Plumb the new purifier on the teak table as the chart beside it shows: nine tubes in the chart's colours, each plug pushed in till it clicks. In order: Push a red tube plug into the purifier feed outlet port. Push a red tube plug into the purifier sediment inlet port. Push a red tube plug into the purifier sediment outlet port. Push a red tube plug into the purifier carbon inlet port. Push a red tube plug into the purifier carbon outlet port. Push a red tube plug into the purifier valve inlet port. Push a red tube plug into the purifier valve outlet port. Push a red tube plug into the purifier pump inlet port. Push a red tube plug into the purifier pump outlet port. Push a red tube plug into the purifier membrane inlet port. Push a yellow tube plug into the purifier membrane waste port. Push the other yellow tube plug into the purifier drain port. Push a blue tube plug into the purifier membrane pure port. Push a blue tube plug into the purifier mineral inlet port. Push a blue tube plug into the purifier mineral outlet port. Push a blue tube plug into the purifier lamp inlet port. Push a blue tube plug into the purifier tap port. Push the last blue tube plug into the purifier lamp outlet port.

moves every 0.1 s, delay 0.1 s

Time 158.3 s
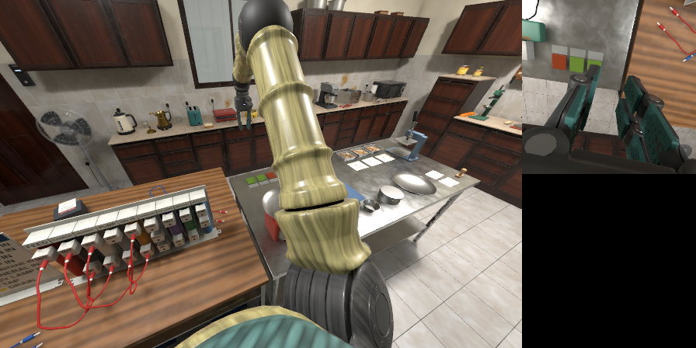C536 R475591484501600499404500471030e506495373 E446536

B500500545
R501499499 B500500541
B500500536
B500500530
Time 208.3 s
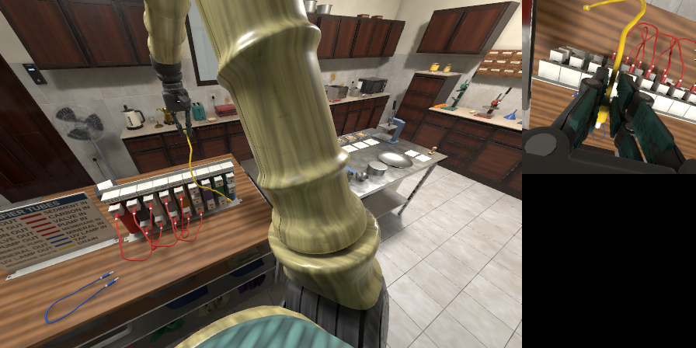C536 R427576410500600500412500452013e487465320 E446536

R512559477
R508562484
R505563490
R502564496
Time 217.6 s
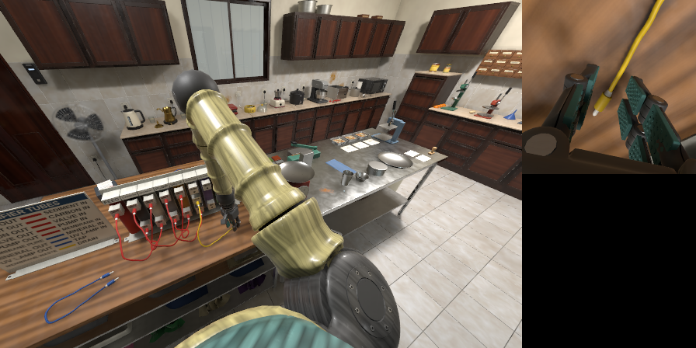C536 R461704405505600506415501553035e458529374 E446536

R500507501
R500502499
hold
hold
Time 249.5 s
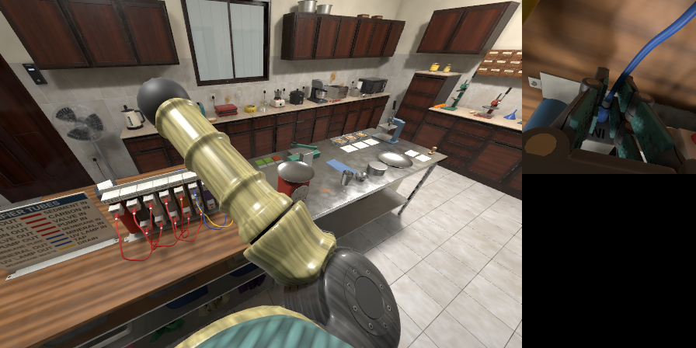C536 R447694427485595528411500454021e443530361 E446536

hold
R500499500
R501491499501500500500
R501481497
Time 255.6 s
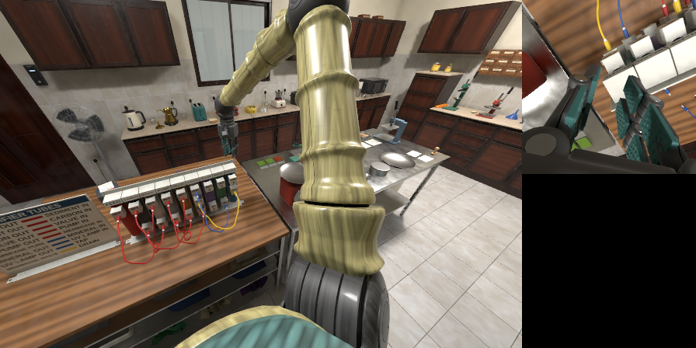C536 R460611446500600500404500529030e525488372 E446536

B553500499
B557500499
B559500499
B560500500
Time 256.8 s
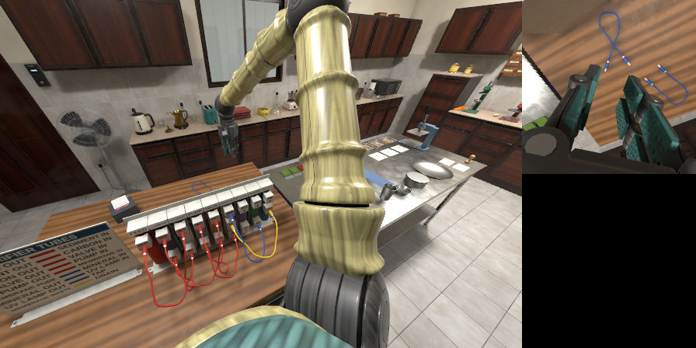C536 R461611445501600499404501529030e528488369 E446536

hold
hold
hold
hold
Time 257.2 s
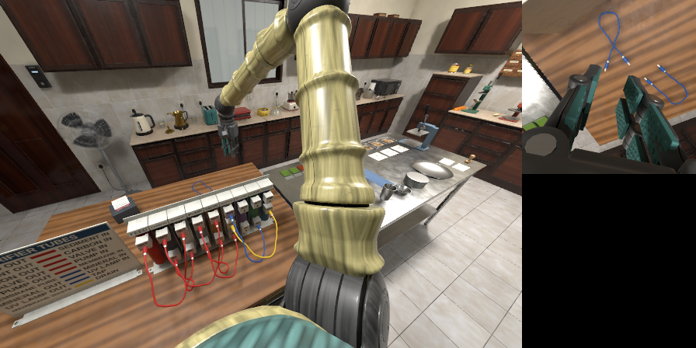C536 R460611446501600499404501529030e528488370 E446536

hold
hold
hold
hold
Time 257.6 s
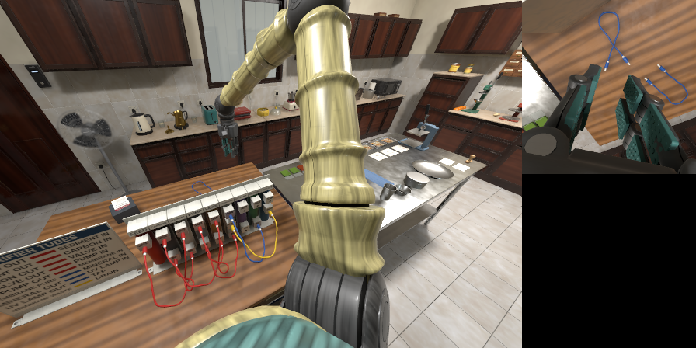C536 R460611446500600499404501529030e528488370 E446536

R500514502
R501529504
R501545507e490521520
R500556509e488528525
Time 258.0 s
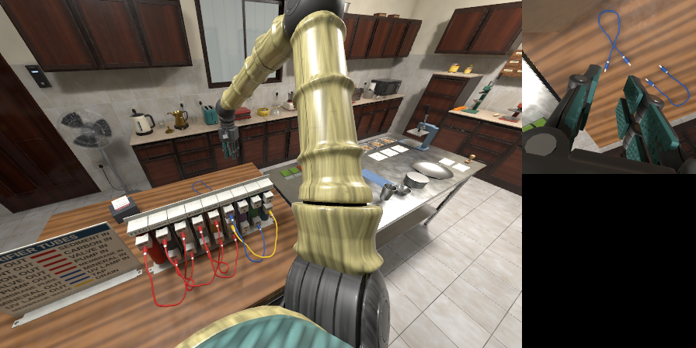C536 R460619447501600499404501529030e524493376 E446536

R501563510e486533526
R501564510e485536526
R501564509501500501500e485538526
R501564509e485540525
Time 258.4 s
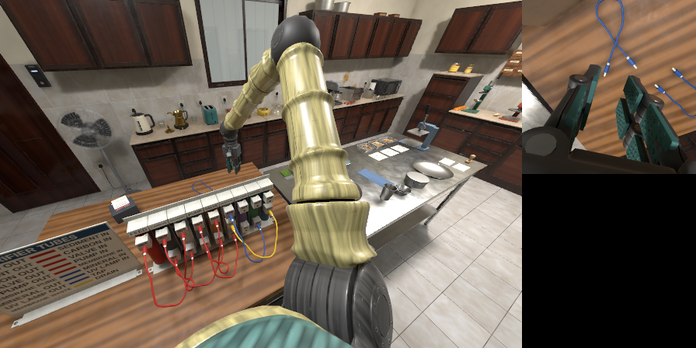C536 R461647451501600499404501529030e517509387 E446536

R501563508e485541523
R500561508e486542521
R500557505e487540518
R500550502e489535514
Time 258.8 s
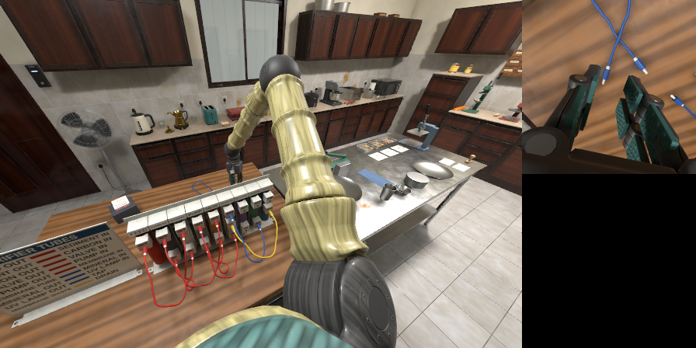C536 R462675455501600499404501529030e511528396 E446536

R500538500
R500527500
R499513499
hold
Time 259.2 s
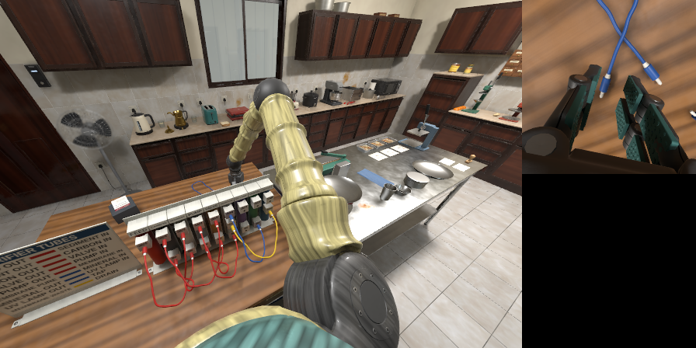C536 R462691456501600499404501529030e507537399 E446536

R500499499
hold
R500502499500500500496
R500512500500501500500
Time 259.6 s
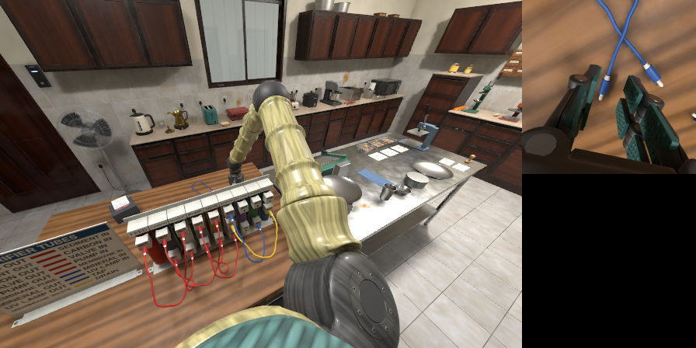C536 R462691456500600500404500529030e507537400 E446536

R500523500
R500530500
R500529500
R500524499
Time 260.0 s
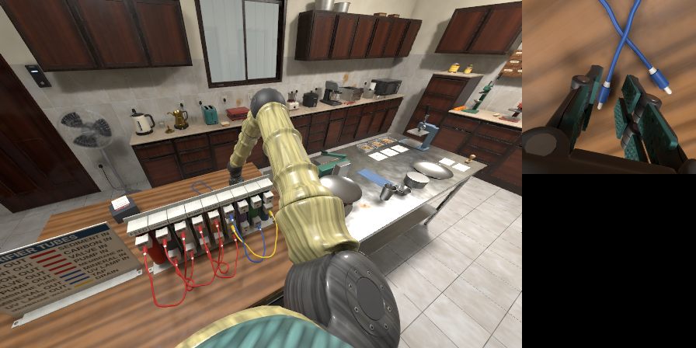C536 R462702456500600499405501530026e504546402 E446536

R500517499
R500509499
hold
R500499499
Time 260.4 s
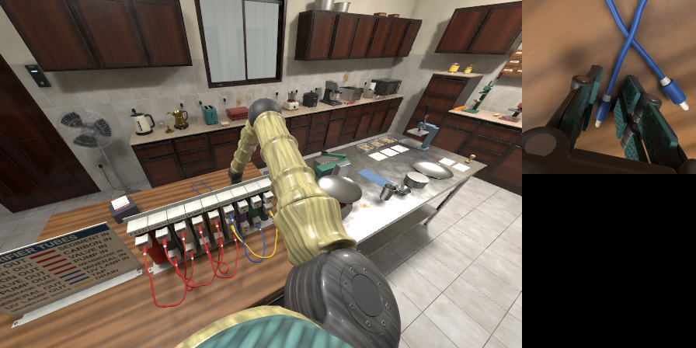C536 R462709456500600499405500530026e503551403 E446536

hold
R500499499500500500474
hold
hold
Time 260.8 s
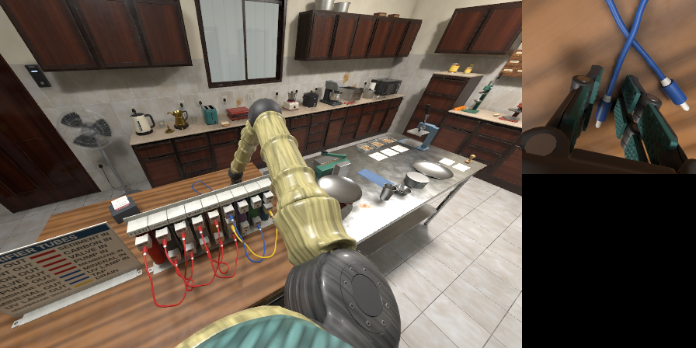C536 R462709456500600499405500530013e503550402 E446536

hold
hold
hold
R499486500e506491499
R499470501e510478496
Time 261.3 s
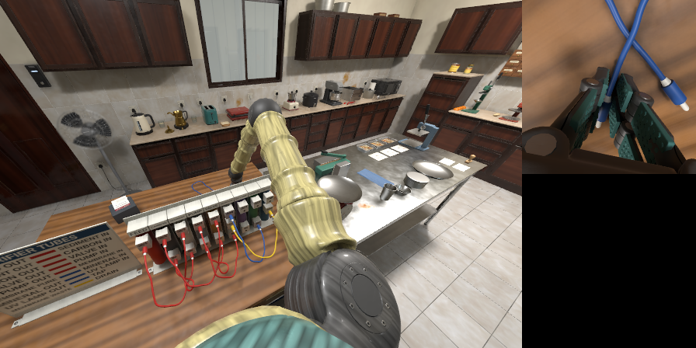C536 R462706456500600500405500530013e504549402 E446536

R498454502e511467492
R498444502e512461489
R498438502e513457486
R498435503e514458485
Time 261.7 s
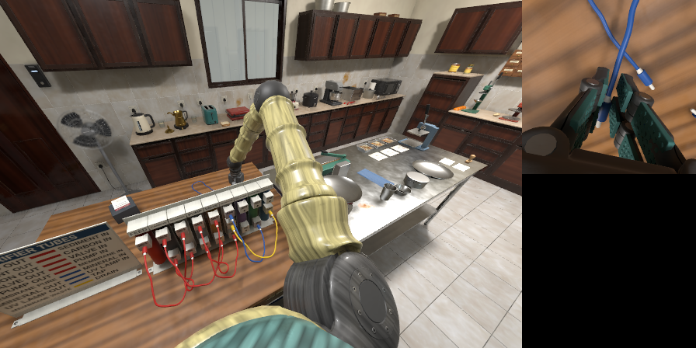C536 R461683457499600500405499530013e510532398 E446536

R498435503e514460484
R499435503e514462483
R498435503e514464482
R498435502e514467482
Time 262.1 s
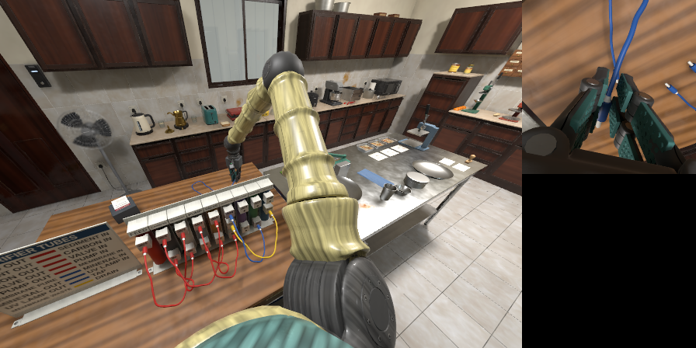C536 R460655459499600500405499530013e517515391 E446536

R498435502500497499500e515469481
R498434502500495499500e515472482
R499434501500493500500
R499434500499490500500
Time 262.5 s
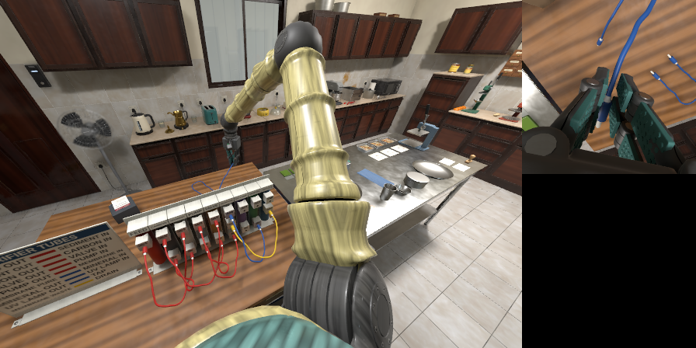C536 R460626460499600501403499523013e525502382 E446536

R499435500499487499500e517481485
R499435500500486499500e517483486
R500435500500486499500e516484486
R499434499499485499500e513486487
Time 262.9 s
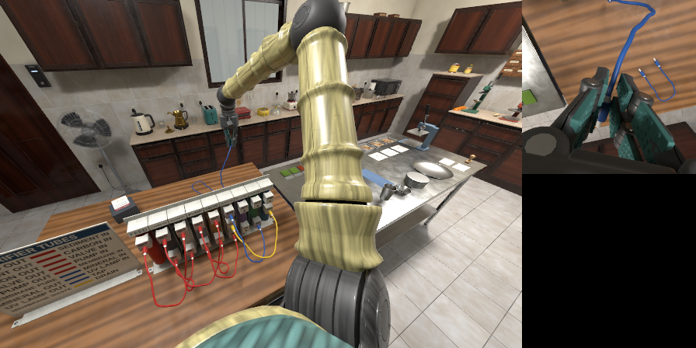C536 R460598460500600500400500503013e533494376 E446536

R499434499499485500500e511488488
R498435499500485500500e508489489
R493435498500484499500e502491491
R488436497500484499500e494492493
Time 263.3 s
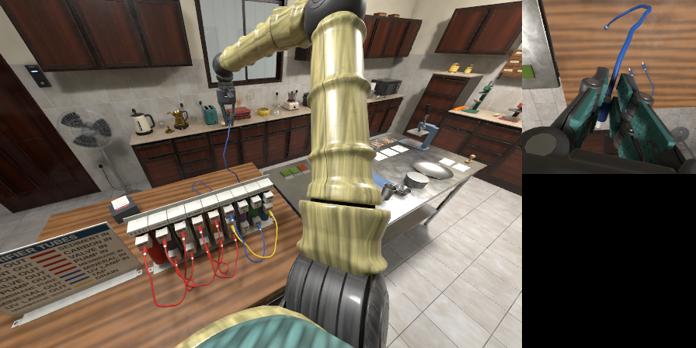C536 R458569460499600500402500479013e537489371 E446536

R479440497500484499500e485494495
R471443496500484500500e477496497
R465452495500485500500e470498499
R462462495500486500500e467501501
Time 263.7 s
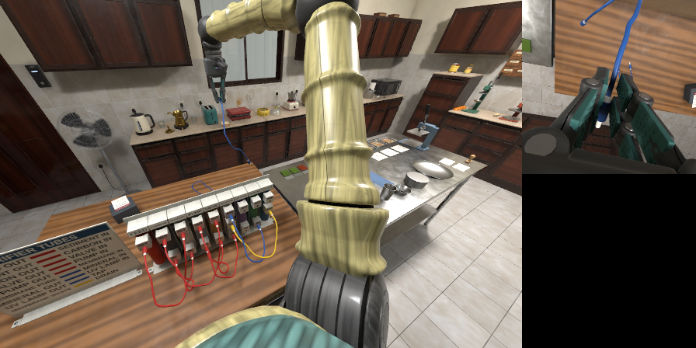C536 R447545459500600500410500457013e528486369 E446536

R464472495500489500500e469502501
R471480496500492500500
R483490497500495500500
R495497499
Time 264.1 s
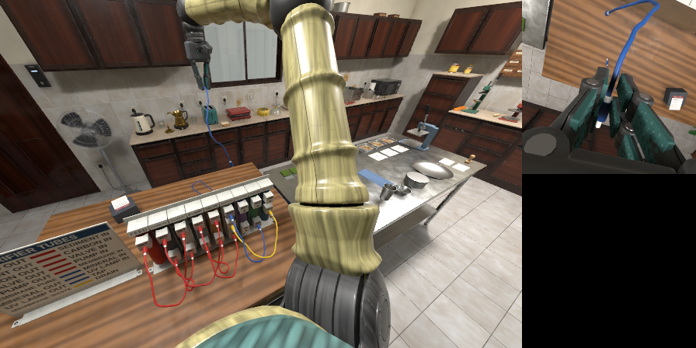C536 R436536457500600500416500446013e518487369 E446536

hold
hold
hold
R498499498
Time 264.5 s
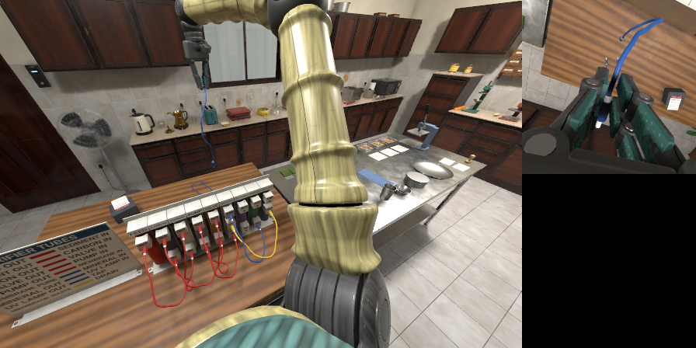C536 R436536457500600500416500445013e517487369 E446536

hold
hold
hold
hold
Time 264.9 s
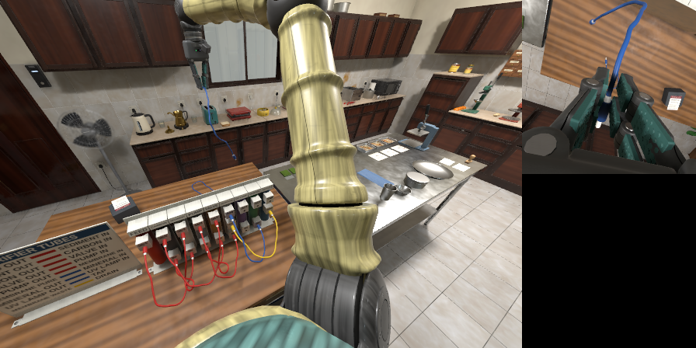C536 R435536457500600500416500445013e517487369 E446536

hold
hold
hold
B495500499
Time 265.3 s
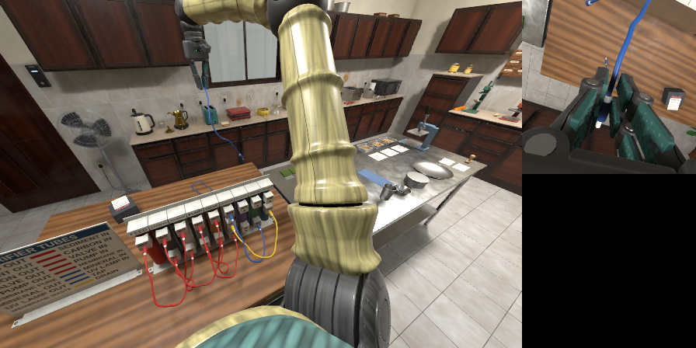C536 R435536457500600500416500445013e517487369 E446536

B484500497
B473500495
B462500494
B453500492
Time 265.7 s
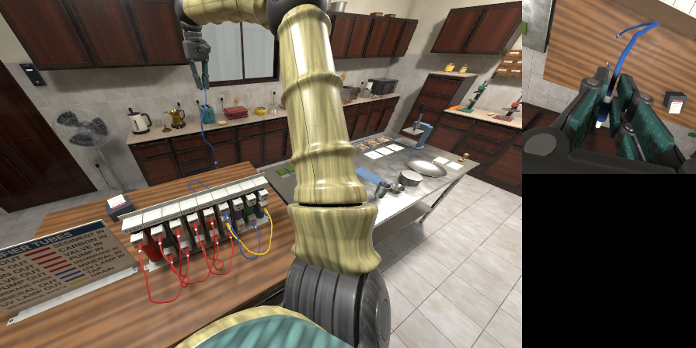C536 R435536457500600500416500446013e518487368 E446536

B446500490
B440501489
B437501489
B436501490
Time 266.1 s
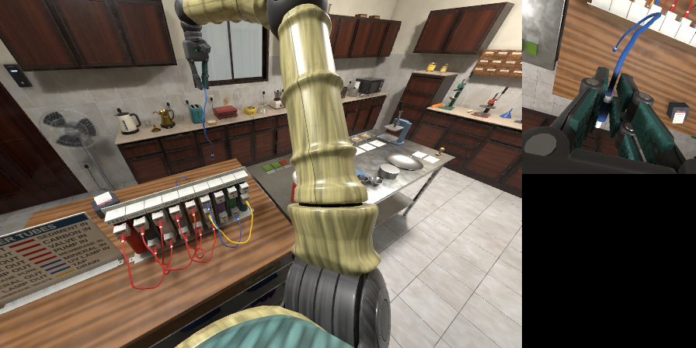C536 R435536457500600500416500446013e517487368 E446536

B438501490
B443500491
B449500492
B457500492
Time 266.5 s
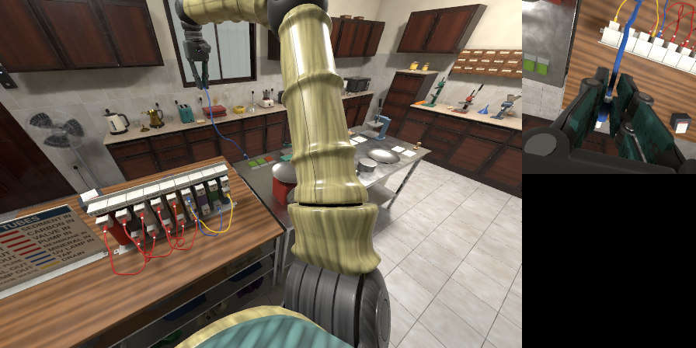C536 R435535457500600500416500445013e517487369 E446536

B467500494
B478500496
B490500498
hold
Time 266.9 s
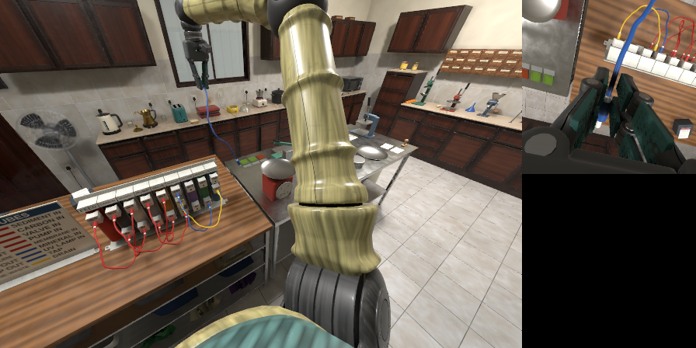C536 R435535457499600500416500445013e516487369 E446536

hold
hold
hold
R502498497500500500500
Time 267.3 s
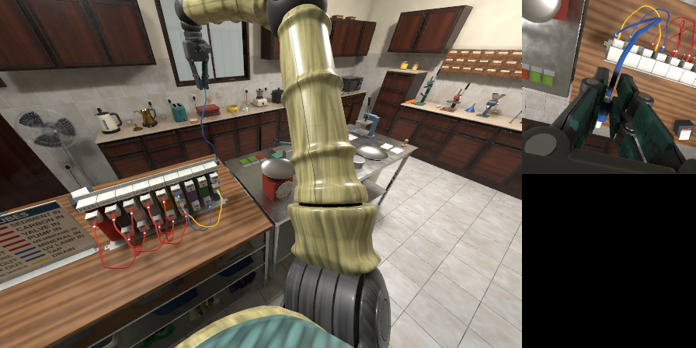C536 R435536457500600500416500445013e517487369 E446536

hold
R498500500
hold
hold
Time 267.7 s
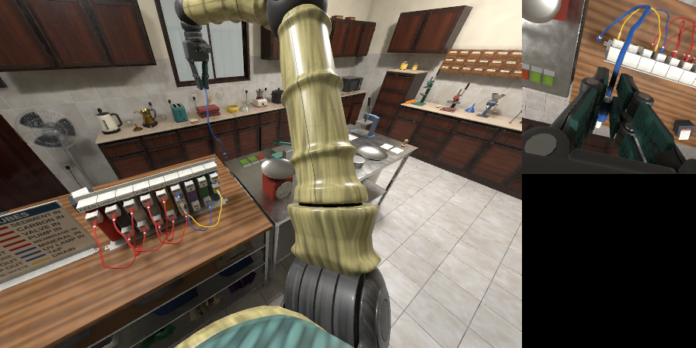C536 R435536457500600500416500445013e517487369 E446536

hold
hold
hold
hold
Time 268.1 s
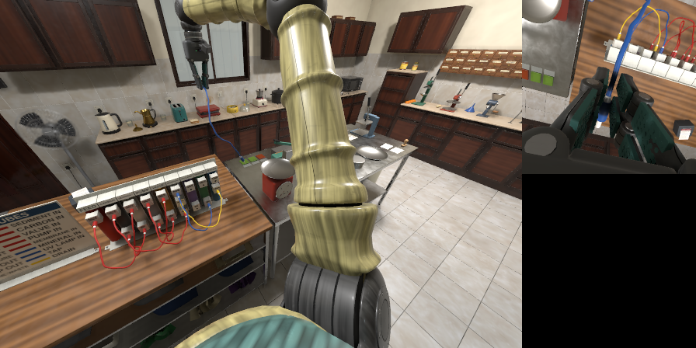C536 R435536457500600500416500445013e517487369 E446536

hold
hold
hold
hold
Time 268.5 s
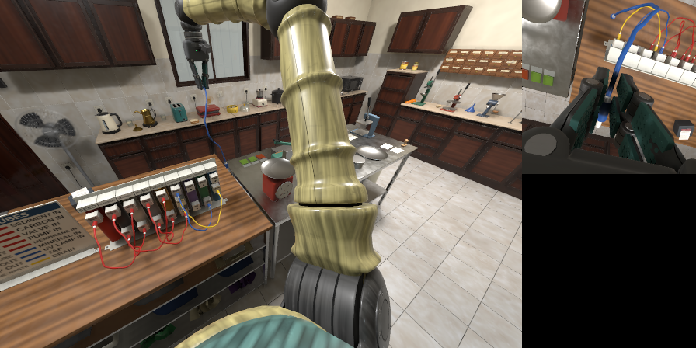C536 R435536457500600500416500445013e517487369 E446536

hold
E514504
E541513
E574523
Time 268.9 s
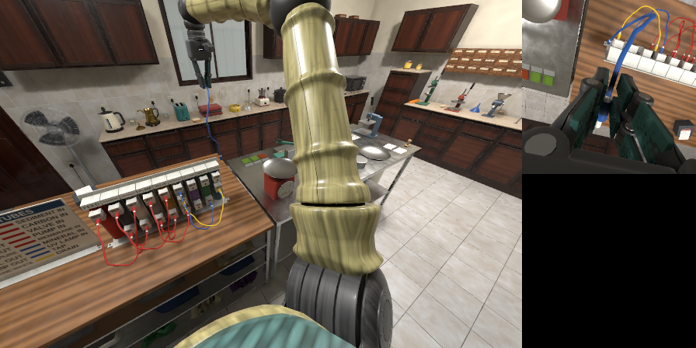C537 R449535461500600500413500450013e525487368 E450537

E600531
E609534
E600531
E572523
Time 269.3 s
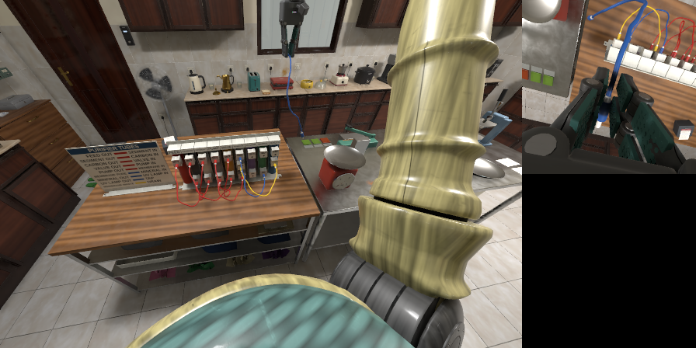C545 R552533463500600500400500492013e581484346 E475545

hold
hold
hold
hold
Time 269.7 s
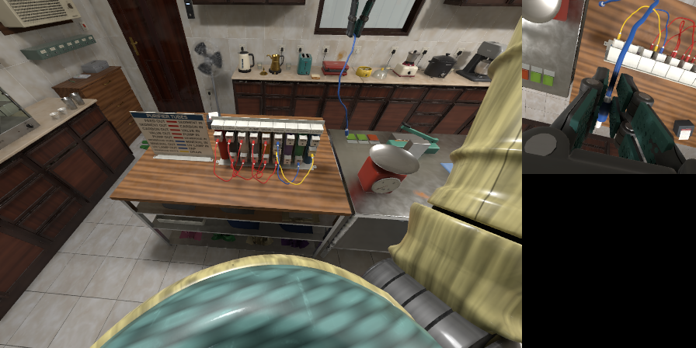C547 R583532455500600500400500506013e596484335 E483548

hold
hold
hold
hold
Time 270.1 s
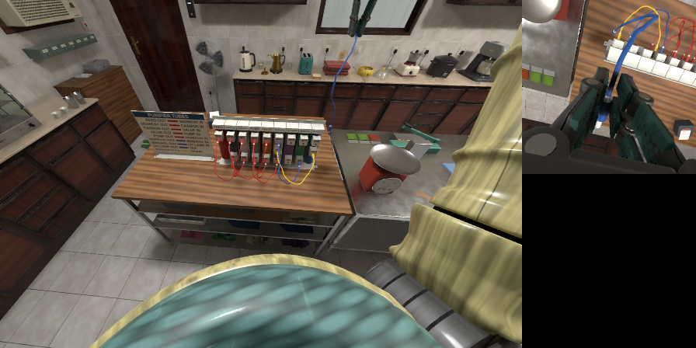C547 R583532455500600500400500506013e596484335 E483548

hold
hold
R499510492
R498523483
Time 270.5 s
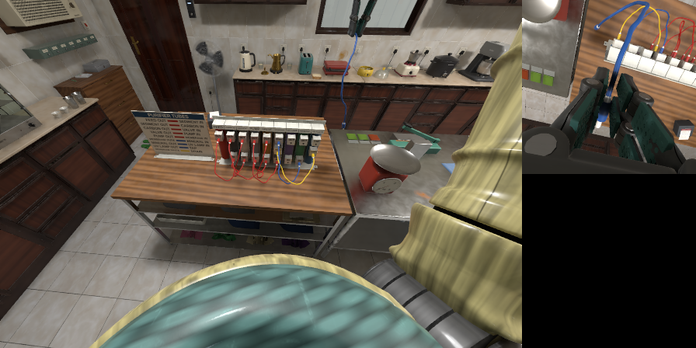C547 R583534453500600500400500506013e597483333 E483548

R499535474
R499543468
R498548464e527496474
R497550463e526499477
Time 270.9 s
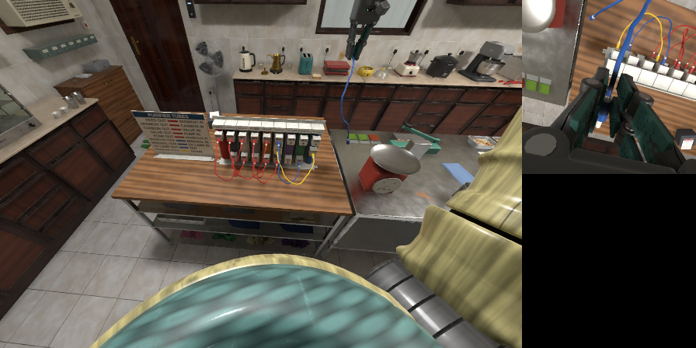C547 R583553441500600500400500506013e607480323 E483548

R498551464e522499480
R498551465e519500483
R497552467e516503488
R498554470e513505494
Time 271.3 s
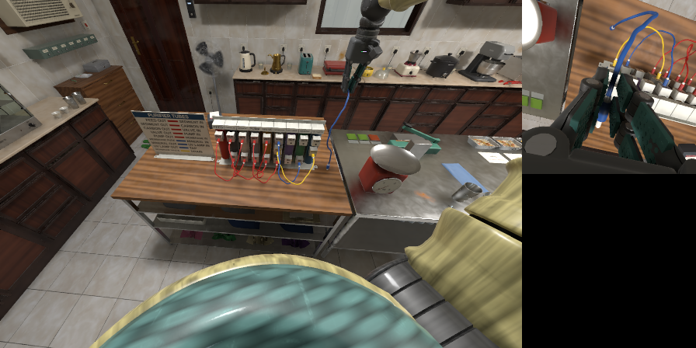C547 R582576425500600500400500506013e616480316 E483548

R498557477e509508502
R499561485e506511511
R499562493e503515520
R499562499e500518526
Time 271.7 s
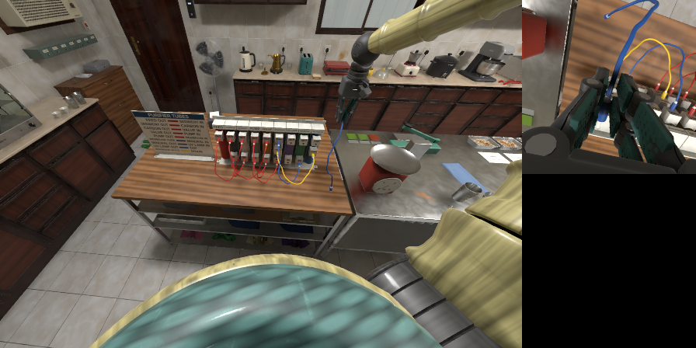C547 R582603418500600500400500506013e619485320 E483548

R496562502e496520530
R490560502e491521533
R477554502e482517535
R463547502e473514536
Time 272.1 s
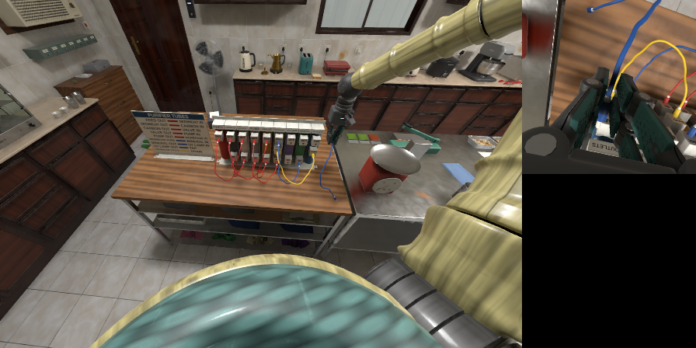C547 R577630418500600499400500506013e614494334 E483548

R452535502e465509533
R448526501e462507529
R457523503e468509526
R471524506
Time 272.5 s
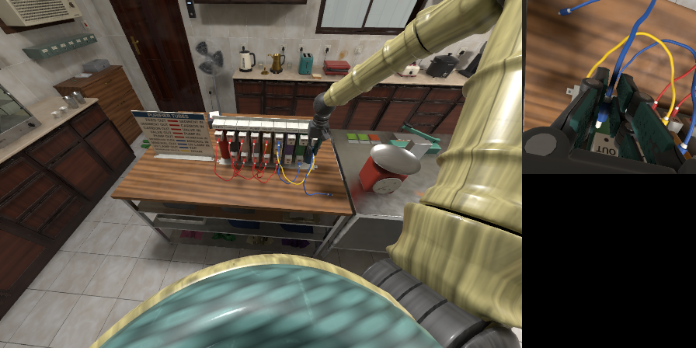C547 R558644419501600499400501506013e598498348 E483548

R487520511500499501500
R497513514
R500505509
hold
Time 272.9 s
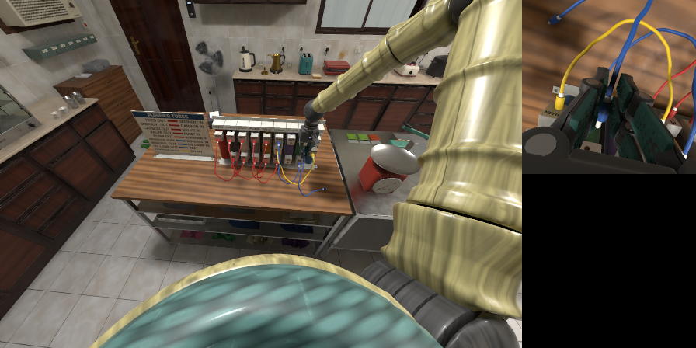C547 R554651423500600499400500506013e594503353 E483548

hold
hold
hold
hold
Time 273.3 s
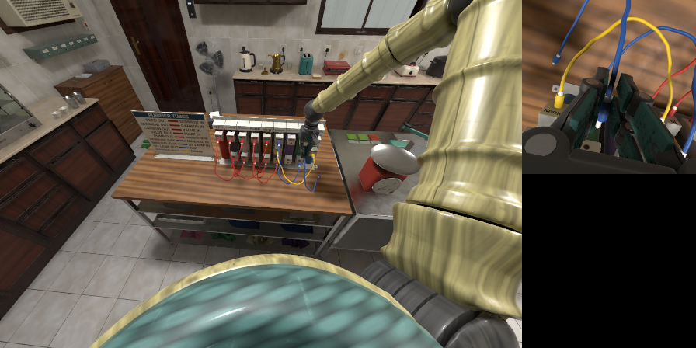C547 R555651423500600500400500506013e595503354 E483548

hold
hold
hold
hold
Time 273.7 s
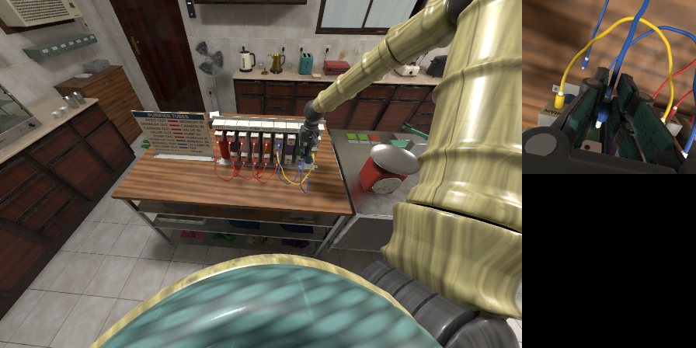C547 R555651423500600499400500506013e595503354 E483548

hold
hold
hold
hold
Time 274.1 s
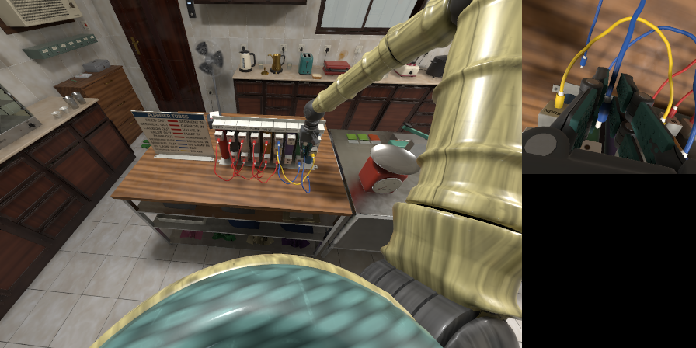C547 R555651423500600499400500506013e595503354 E483548

hold
hold
hold
hold
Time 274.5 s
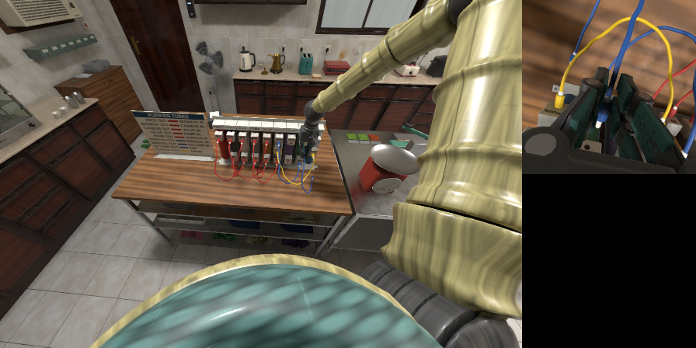C547 R555651423500600499400500506013e595503354 E483548

hold
hold
hold
hold
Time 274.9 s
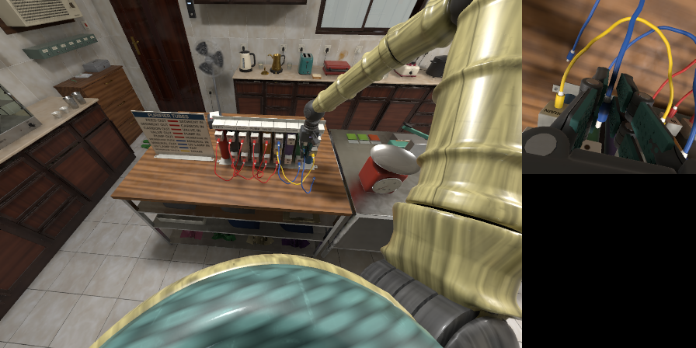C547 R555651423500600499400500506013e595503354 E483548

hold
hold
hold
hold
